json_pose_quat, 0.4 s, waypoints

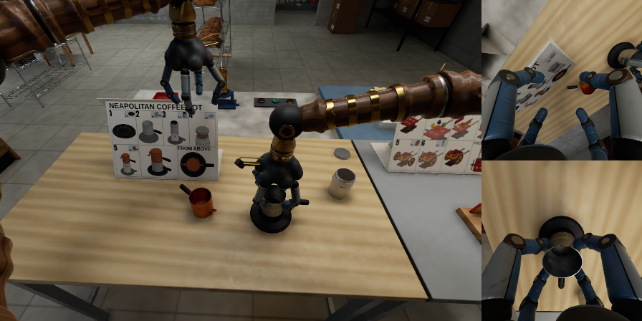R 540 -79 111, 0 0 -100, 72 -69 0, 69, tips 0 -43 179, 45 0 178, 0 46 178, -44 0 178. L 739 180 332, 0 0 -100, 0 -100 0, 100, tips 0 60 179, 59 0 179, 0 -59 179, -59 0 179. Base. Camera 119 4 681, 71 4 -70, 5 -100 0
{"right": {"position": [0.540, -0.079, 0.111], "rotation": [0.001, -0.919, -0.394, 0.001], "gripper": 0.069, "thumb": [0.000, -0.043, 0.179], "index": [0.045, 0.000, 0.178], "middle": [0.000, 0.046, 0.178], "ring": [-0.044, 0.000, 0.178]}, "left": {"position": [0.739, 0.180, 0.332], "rotation": [0.001, -1.000, 0.000, 0.001], "gripper": 0.100, "thumb": [0.000, 0.060, 0.179], "index": [0.059, 0.000, 0.179], "middle": [0.000, -0.059, 0.179], "ring": [-0.059, 0.000, 0.179]}, "base": [0.000, 0.000, 0.000]}

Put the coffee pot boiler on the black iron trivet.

{"right": {"position": [0.537, -0.078, 0.090], "rotation": [0.001, -0.919, -0.395, 0.001], "gripper": 0.055, "thumb": [0.000, -0.030, 0.174], "index": [0.028, 0.000, 0.173], "middle": [0.000, 0.027, 0.172], "ring": [-0.028, 0.000, 0.173]}, "left": {"position": [0.740, 0.180, 0.332], "index": [0.060, 0.000, 0.179], "middle": [0.000, -0.060, 0.179], "ring": [-0.060, 0.000, 0.179]}}
